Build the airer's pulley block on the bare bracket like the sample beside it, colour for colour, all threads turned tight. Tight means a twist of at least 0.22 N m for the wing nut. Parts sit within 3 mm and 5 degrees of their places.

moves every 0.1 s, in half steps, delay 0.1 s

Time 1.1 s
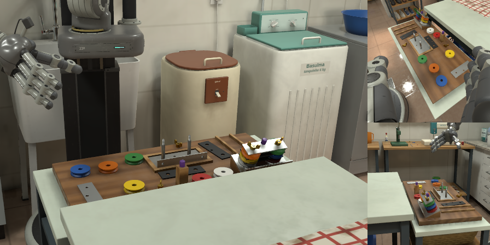C522 R423594558588547491486508401152t500408676i530590678m500590678r470590678e391491627

hold
Ri500503499r500503499
Ri500513494r500513494
Ri500520490r500520490
Ri500528483r500528483
Ri500521485r500521485
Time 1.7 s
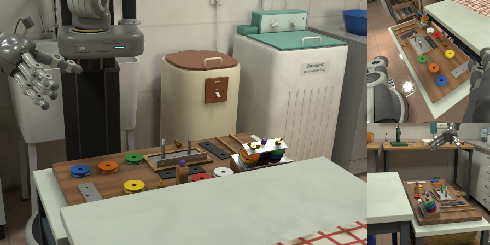C522 R423594558588547491486508401152t500408676i530606671m500590678r470606671e391491627

Ri500511491r500511491
Ri500505496r500505496
hold
Rt500501500i500507494m500499500r500507494
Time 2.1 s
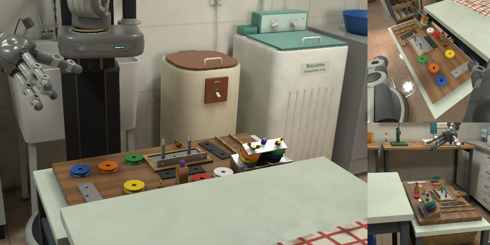C522 R423594558588547491486508401152t500407676i530619662m500590678r470619662e391491627

R504502499t500509500m500491500
R513504499t500512500i500503497m500488500r500503497
R513504499t500511499m500489499
Rt500509499m500490499
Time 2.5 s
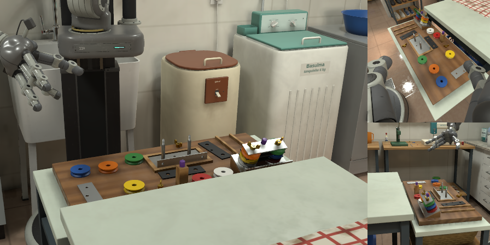C522 R424595558588547491486508401139t500417677i530624658m500579679r470624658e391491627

Rt500507500m500489500
Rt500507500m500488500
Rt500507500m500488500
Rt500507500m500488500
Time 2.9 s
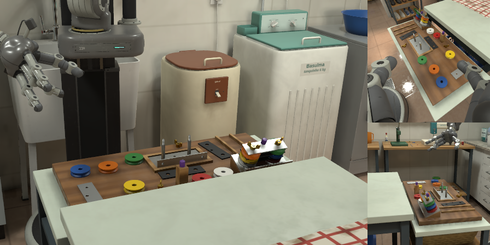C522 R425595558588547491486508401117t500426676i530625657m500566678r470625657e392491627

Rt500508500m500488500
Rt500508499m500488500
Rt500509500m500488500
R501500499t500509500m500489500
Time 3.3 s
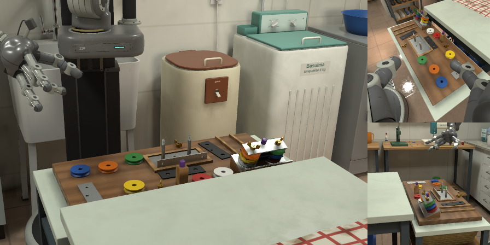C522 R425595558588547491486508401093t500435676i530625657m500551678r470625657e392491627

R501500499503502500500t500510500m500495500
R503502497506502500500t500510500m500496500
R503504497507502502500t500510500
R504506496510502502500t500510500
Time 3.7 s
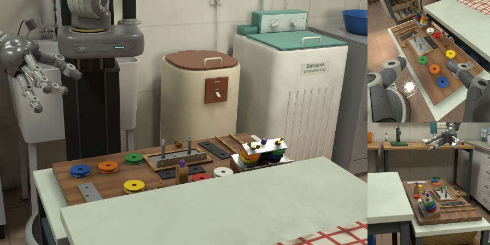C522 R425595558587548491485510402075t500445676i530625657m500543678r470625657e392491626

R504506496511504501500t500501500m500497500
R505508493513504502500t500507499i500496503m500486498r500496503
R506508492515504502500t500505500i500501500m500499500r500501500
R509510492517506501500i500501499r500501499
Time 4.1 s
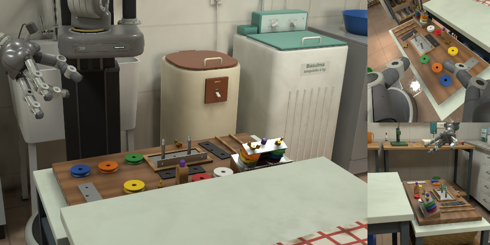C522 R426597556586550494482519404060t500452676i530622659m500536677r470622659e394492625

R508512491518508503500t500503500
R508512491520508504500m500503500
R510512491521508506500
R512514489521508506500
